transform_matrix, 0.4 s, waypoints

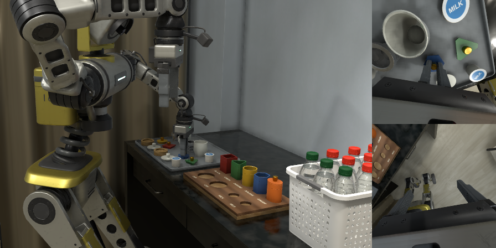R 304 -265 391, 0 0 -100, 0 -100 0, 110. L 235 469 30, 0 0 -100, -17 -99 0, 15. Base. Camera 485 -1259 576, -14 96 -24, 99 14 2
right matrix: 1.000 -0.001 0.001 0.304 -0.001 -1.000 0.001 -0.265 0.001 -0.001 -1.000 0.391; gripper: 0.110
left matrix: 0.986 -0.166 -0.002 0.235 -0.166 -0.986 -0.001 0.469 -0.002 0.002 -1.000 0.030; gripper: 0.015
base: 0.000 0.000 0.000

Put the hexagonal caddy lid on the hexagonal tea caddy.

left matrix: 0.986 -0.166 -0.003 0.235 -0.166 -0.986 -0.001 0.468 -0.003 0.002 -1.000 0.045; gripper: 0.011
